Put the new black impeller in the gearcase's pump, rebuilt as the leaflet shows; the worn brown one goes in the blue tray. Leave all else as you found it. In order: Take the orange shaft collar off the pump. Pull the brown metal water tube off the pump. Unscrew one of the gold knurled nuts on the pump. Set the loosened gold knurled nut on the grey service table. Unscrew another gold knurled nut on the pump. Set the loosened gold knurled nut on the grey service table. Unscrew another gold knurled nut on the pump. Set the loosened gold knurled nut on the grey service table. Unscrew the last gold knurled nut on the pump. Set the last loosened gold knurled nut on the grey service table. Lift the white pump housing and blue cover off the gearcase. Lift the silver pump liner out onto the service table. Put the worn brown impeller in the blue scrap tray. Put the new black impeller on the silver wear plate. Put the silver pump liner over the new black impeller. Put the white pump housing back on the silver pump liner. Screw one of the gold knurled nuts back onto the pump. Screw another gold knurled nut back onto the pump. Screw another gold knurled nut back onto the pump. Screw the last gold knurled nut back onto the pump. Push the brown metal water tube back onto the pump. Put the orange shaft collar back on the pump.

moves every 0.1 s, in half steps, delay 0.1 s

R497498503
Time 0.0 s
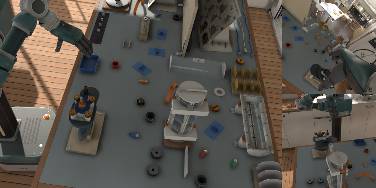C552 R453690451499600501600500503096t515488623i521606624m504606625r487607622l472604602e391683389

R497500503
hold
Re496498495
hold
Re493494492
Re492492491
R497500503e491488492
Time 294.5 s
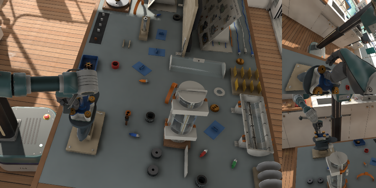C552 R452727413511599511410506543026t510525624i523565625m507566625r490543557l478542552e393663385

R522498455t512507500
R544496520r500500502l500500502
R545498573t501501500r500500502l500500502
R509498574
R469500540t499500500r500500502
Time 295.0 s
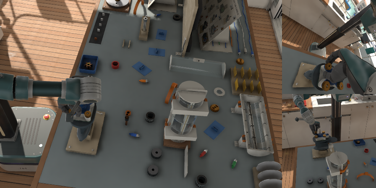C552 R456727409510599511410505544030t516526624i525572626m507570625r490542562l478540557e398663387

R446500478r500499503l501499501
R452502438
R489500435r500499501
R524498458t510510499e530496511
R548496522t504505499r500499500e555494521
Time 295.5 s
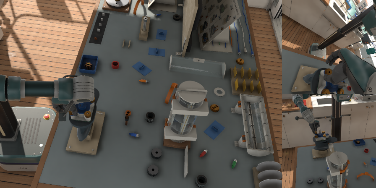C552 R451727405511599511410505543030t512522625i524567625m507567625r490541565l479539559e391663384

R546496574t501501500r500500501l500500501e552496523
R509498574m499495499r500500501
R469500540t499499501
R445500479t499500500
R452502438
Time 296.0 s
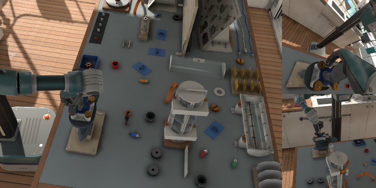C552 R455727415511599510410505543028t517525625i524567625m507567625r490540566l478539560e396662387

R489500435
R524498461t510510499
R548496522t504505499
R545498573t501501500
R509498574
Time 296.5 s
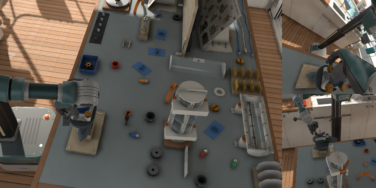C552 R455727405510599511410504544028t516527624i524567625m507572626r490540566l479539560e396663386

R469500540
R445500479
R452502438t498501500
R489500435
R524498458t510510500
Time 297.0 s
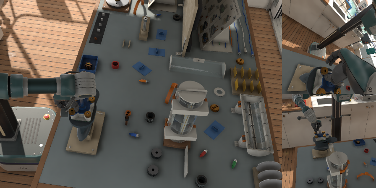C552 R451727409512599511410506543035t506518624i524567625m507567625r490540566l479539560e391663384

R548498522e554496522
R546498574t501501500e552494523
R509498574e514496507
R469498540
R446500481
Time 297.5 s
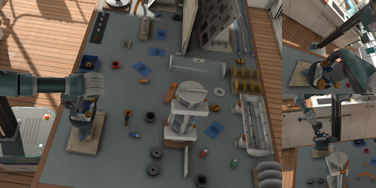C552 R457727414511599511410505543027t516526625i524569625m507568625r490540566l479539560e399663388

R453500440
R489500435
R523498459t510510499
R548498522t503505499
R546498574t500501500
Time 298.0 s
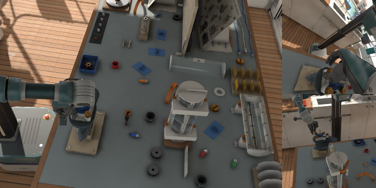C552 R453727403511599511410505544027t515525624i524567625m507567625r490540566l479539560e393663385

R509498574
R469500540
R445500479
R452502438
R490500437
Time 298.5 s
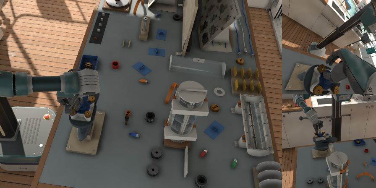C552 R452727413511599511410506543028t512524625i524567625m507567625r490540566l479539560e393663385

R524498461t510510499
R548498522e554496522
R545498573t501501500e552494523
R509496574
R469498540t499499500
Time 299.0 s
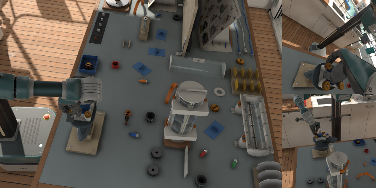C552 R457728410510599511410504544029t516527624i525572626m507570626r490540566l479539560e399663388

R445500479t499500500
R452502438
R490500437
R524498461t511510500
R548498522
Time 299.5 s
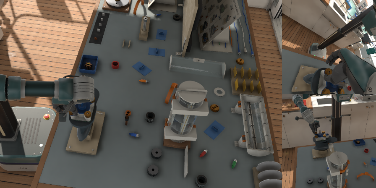C552 R451728405511599511410505543030t512522625i524567625m507567625r490540566l479539560e391663384

R545498573t501501500
R508498573m499495499
R469500540t499499500
R446500481
R452500438
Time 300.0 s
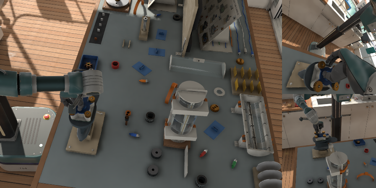C552 R455728415511599510410505543027t517525625i524567625m506567625r490540566l478539560e396663387

R489500435
R523498459t510510499e530496511
R548496522t503505499e554494522
R546498574t500501500e552496523
R509498574
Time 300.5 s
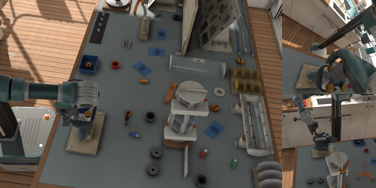C552 R455728405510599511410504544028t516527624i524567625m507572626r490540566l479539560e396663386

R469500540
R445500479
R450500440
R490500437
R526500459t511510499
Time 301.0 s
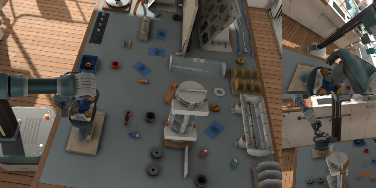C552 R451728409512599511410506543035t506518625i524567625m506567625r490540566l479539560e392663384

R548498522t504505499
R545498573t501501500
R509496574t499500500
R469498540
R445500479t499500500
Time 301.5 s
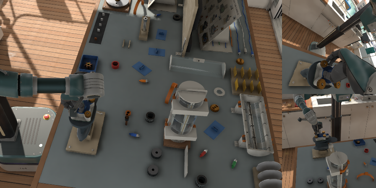C552 R457728414511599511410505543027t516526624i524569625m506568625r490540566l479539560e399663388

R447502442
R465500451
Rt511510500
R492498499t506512499
Rt502504499
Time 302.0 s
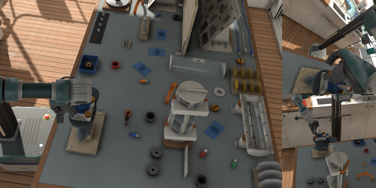C552 R448728406511599511410505544028t514524625i524567625m506567625r490540566l479539560e389663383

Rt499500500
hold
R498500501
R498498501
R498498501
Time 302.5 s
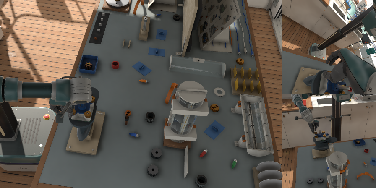C552 R448728406511599511410505544026t515527624i524567625m506567625r490540566l479539560e389663384

hold
hold
R521498487
R544498483
R552500524e555496524
R542498570e548494522
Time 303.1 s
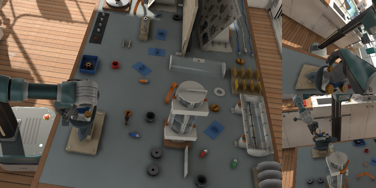C552 R454728404510599511410504544027t515527624i524567625m507570626r490540566l479539560e394664385

R508498573e512496505
R470500542m499495499
R447500482m500499500
R452498441
R489498435
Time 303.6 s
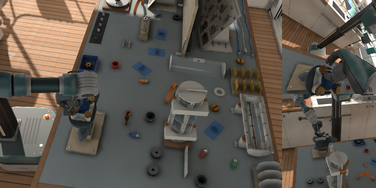C552 R452728411512599511410506543030t508523624i524567625m506567625r490540566l479539560e394663385

R524500458t511508500
R547498520t504504499
R545498573t501501500
R509498577t499500500
R469498543m499495499
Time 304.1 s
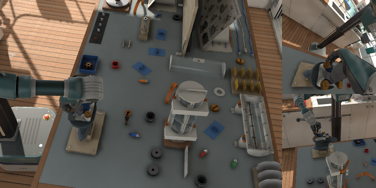C552 R457728412511599511410505543029t516527624i525572626m507569626r490540566l479539560e399663388

R446500481m500499500
R452500438
R489498435
R524498458t511508500
R548498522e554496522
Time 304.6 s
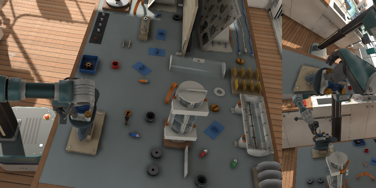C552 R452728404511599511410505544028t514525625i524567625m507567625r490540566l479539560e391664384

R546498568497500503500t501501500e558494527
R516498552487500509500
R487498509479494518500m499495498
R478502487487462509500i499495500m499499500
R485500489502428493500i499496500
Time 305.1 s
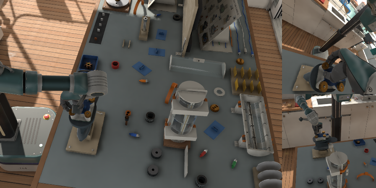C552 R456728410502600502407501538026t516527625i524569625m506567625r490540566l479539560e402663389

R490498498504410489500
R495496504498408494500
R500496506495408497500i501500500e507488505
R501498504495414497500i501502500
R500498503496446498500
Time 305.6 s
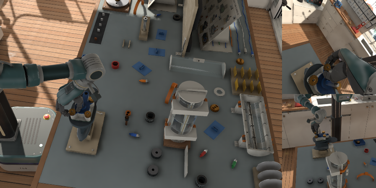C552 R455728409506600506410508458025t516527625i524566626m506567626r490540566l479539560e402661389

R497500503
R497500503499498498500
hold
hold
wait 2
R496498501
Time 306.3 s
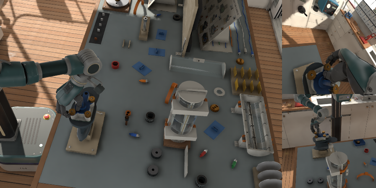C552 R455728409506600505418508444026t516527625i524567626m506567626r490540566l479539560e401660389

R494498500
hold
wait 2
Rt499506500i500494500m501494500
hold
R497498503i500494500m500494500
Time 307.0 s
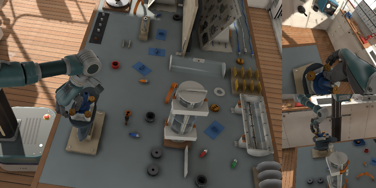C552 R454728409506600505418508444024t515528625i524566626m506566626r490540566l479539560e401660389

Rt500505498i499497499m500497498
Rt501514496i499494498m499493497r500500498l500500498
Rt502523492i498490496m499490495r500500497l501500497
R497498503501520502500t502525491i498489496m499489495r500500497
R497498503504558502500i498489496m500489495r500500497l501501497
R497498503505584503500t502521493i498491497m500491496r500500497
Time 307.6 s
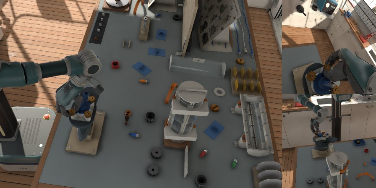C552 R454728409506600505415508449017t515530624i524562625m506562625r490540564l479539557e401660389

R495498504505592503500t505522493i498490497m500489496r500500497l500500498
R495498504505592503500t507523492i498490497m499488495r500500497l500500498
R495498504505592503500t508524492l500500498e484504490
R497498505505572503500t510524492m499487495r500501497l500501498
R497498505504536502500
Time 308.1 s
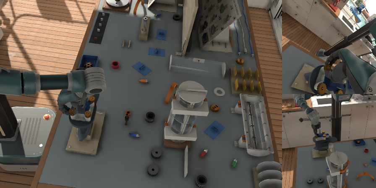C552 R454728409506600505404504528016t509531624i525561625m506563625r490540559l479540554e400663388

Rt513523492i497489496m500491496l500501498
Rr499501499
hold
R496498501499502498500t507512497i499494498m500496498
Rt499500500i501500500m500499500r501499500l500500501
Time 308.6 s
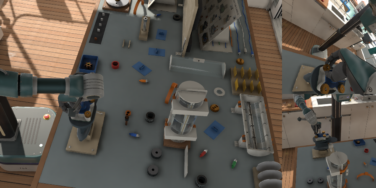C552 R454728409505600506410502543015t509531624i524562625m506560625r490542557l478541551e399663388

Rt500499500i500501500m500501500
Rt501499500i500502500m500501500
Rt502499500i500503500m500502500
R498500501t501498500i500503500m500503500
Rt504495500i499505500m500507500r500499502l501499502
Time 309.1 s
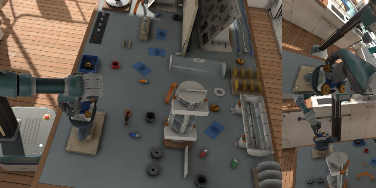C552 R454728409506600505410503544021t508528624i525565625m506563625r491541557l478541552e398663387

Rt506495500r499501505l501498503
R497498503t505497500r499500505l500499502
Rt503500500r500499504l500498503
R497482503500498500500r500499503
R497452503500494500500l501499503
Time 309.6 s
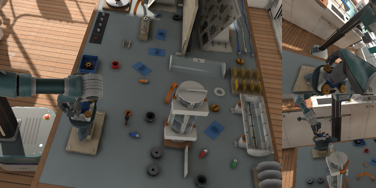C552 R454728409506600505410503543031t514524624i524569625m506569625r490540563l478539556e398663387

R498434504500484500500r500500502
R501434504498468501500
R502438506498456501500r500501502l500501501e523460514
R505438506498450501500e526430520
R525442513497436500500l500501501e544412539
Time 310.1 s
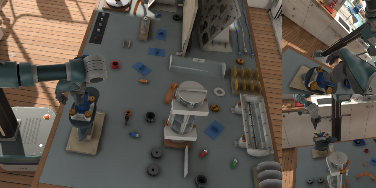C552 R455712409504600506402503518030t514524624i524569625m506569625r490540566l479538559e400657389

R551450525496420501500e565416560
R578470538494412502500e581444575
R593496546494410502500e584476578
R590526546496408501500e570496569
R582546540496408498500e556508555
